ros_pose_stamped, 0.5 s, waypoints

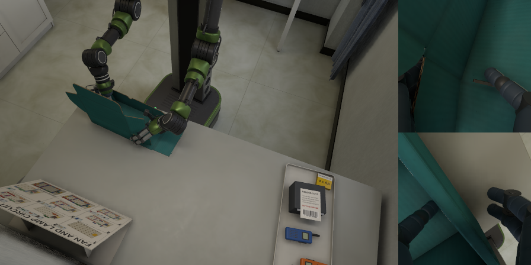R 521 -101 811, 9 -21 -97, -39 -91 16, 61, tips 0 -42 145, 12 36 146, -12 36 147. L 595 136 813, 54 -63 -56, -84 -30 -46, 50, tips 0 34 146, 12 -33 146, -12 -34 147. Base. Camera 995 627 1904, -44 -21 -87, -50 87 4
right_pose: {position: {x: 0.5210, y: -0.1015, z: 0.8111}, orientation: {x: 0.975, y: -0.192, z: 0.064, w: 0.094}}
right_gripper: {position: 0.0607}
right_thumb: {thumb_x: 0.0000, thumb_y: -0.0416, thumb_z: 0.1450}
right_index: {index_x: 0.0115, index_y: 0.0361, index_z: 0.1465}
right_middle: {middle_x: -0.0115, middle_y: 0.0363, middle_z: 0.1465}
left_pose: {position: {x: 0.5947, y: 0.1359, z: 0.8129}, orientation: {x: 0.660, y: -0.588, z: 0.464, w: 0.065}}
left_gripper: {position: 0.0504}
left_thumb: {thumb_x: 0.0000, thumb_y: 0.0342, thumb_z: 0.1455}
left_index: {index_x: 0.0115, index_y: -0.0331, index_z: 0.1464}
left_middle: {middle_x: -0.0115, middle_y: -0.0335, middle_z: 0.1468}
base: {forward: 0.0000, left: 0.0000, turn_left: 0.000}

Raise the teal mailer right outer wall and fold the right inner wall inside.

right_pose: {position: {x: 0.5619, y: -0.1028, z: 0.8073}, orientation: {x: 0.956, y: 0.052, z: 0.280, w: 0.070}}
right_gripper: {position: 0.0522}
right_thumb: {thumb_x: 0.0000, thumb_y: -0.0417, thumb_z: 0.1453}
right_index: {index_x: 0.0115, index_y: 0.0271, index_z: 0.1467}
right_middle: {middle_x: -0.0115, middle_y: 0.0272, middle_z: 0.1467}
left_pose: {position: {x: 0.5927, y: 0.1345, z: 0.8019}, orientation: {x: 0.661, y: -0.590, z: 0.460, w: 0.057}}
left_gripper: {position: 0.0668}
left_thumb: {thumb_x: 0.0000, thumb_y: 0.0530, thumb_z: 0.1465}
left_index: {index_x: 0.0115, index_y: -0.0311, index_z: 0.1474}
left_middle: {middle_x: -0.0115, middle_y: -0.0314, middle_z: 0.1468}
base: {forward: -0.0001, left: -0.0007, turn_left: 0.000}
